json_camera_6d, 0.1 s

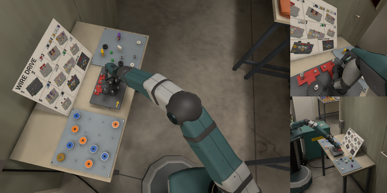R -204 -104 983, -36 44 83, -29 -89 35, 20, tips 17 22 107, 17 70 108, 6 44 63. Base. Camera 1827, 5 -39 -92
{"arm": {"position": [-0.204, -0.104, 0.983], "rotation": [-0.889, 0.111, -0.444, -0.286, -0.892, 0.349], "gripper": 0.020, "thumb": [0.017, 0.022, 0.107], "index": [0.017, 0.070, 0.108], "middle": [0.006, 0.044, 0.063]}, "base": [0.000, 0.000, 0.000]}

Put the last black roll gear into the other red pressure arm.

{"arm": {"position": [-0.204, -0.102, 0.988], "rotation": [-0.889, 0.112, -0.443, -0.286, -0.893, 0.349], "gripper": 0.005, "thumb": [0.016, 0.025, 0.106], "index": [0.018, 0.064, 0.106], "middle": [0.006, 0.044, 0.063]}, "base": [0.000, 0.000, 0.000]}
